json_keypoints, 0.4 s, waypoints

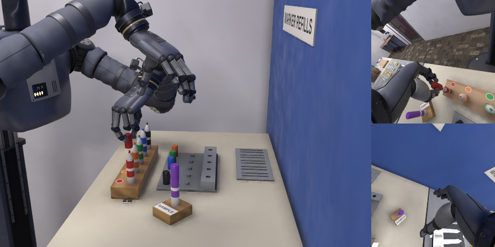R 580 -131 324, 0 0 -100, 100 0 0, 96, tips 15 -12 123, 21 106 124, 4 106 125, -13 107 122, -28 104 102. L 417 -30 172, 0 0 -100, 44 90 0, 14, tips 15 -31 124, 24 -60 125, 6 -61 125, -10 -42 59, -22 -40 53. Base. Camera 945 -867 517, -38 87 -31, 92 39 -1
{"right": {"points": [580.0, -130.9, 443.8, 521.9, -130.9, 323.8, 637.9, -130.9, 323.7], "thumb": [15.0, -12.0, 123.1], "index": [21.1, 105.6, 124.2], "middle": [4.0, 106.3, 125.3], "ring": [-12.5, 106.7, 121.6], "little": [-28.1, 104.4, 102.2]}, "left": {"points": [416.8, -29.4, 292.5, 424.4, -14.7, 172.4, 409.6, -45.2, 172.5], "thumb": [14.8, -31.3, 124.3], "index": [24.3, -59.6, 125.3], "middle": [6.5, -60.7, 125.2], "ring": [-9.7, -41.6, 59.0], "little": [-21.7, -40.4, 53.4]}, "base": [0.0, 0.0, 0.000]}

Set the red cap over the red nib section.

{"right": {"points": [580.0, -131.0, 443.7, 521.9, -131.1, 323.8, 637.9, -131.0, 323.7]}, "left": {"points": [416.0, -24.9, 284.4, 422.0, -19.1, 164.2, 413.0, -37.6, 164.6], "thumb": [15.7, -38.0, 122.5], "index": [22.7, -55.3, 124.8], "middle": [6.3, -58.8, 124.5], "ring": [-9.9, -41.0, 59.6], "little": [-21.3, -40.4, 54.0]}, "base": [-0.1, 0.0, 0.000]}
